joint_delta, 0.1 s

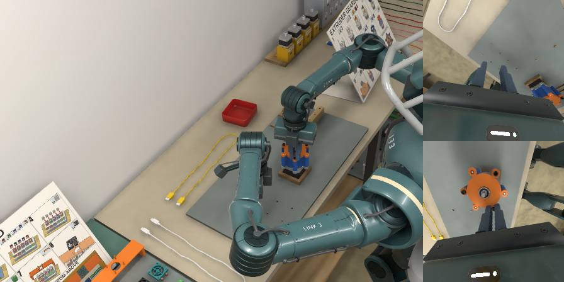R joints 98 7 -92 93 -82 89 -25, 400 49 128, 0 0 -100, -94 -35 1, 7. L joints 116 65 -108 121 -78 89 -90, 376 266 144, 0 0 -100, 57 -82 0, 29. Torso joints 379. Base. Camera -209 940 1193, 54 -50 -68, -74 -66 -10

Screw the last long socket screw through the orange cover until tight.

R510498489499510489808493 L500501500500500500500500 B500500500
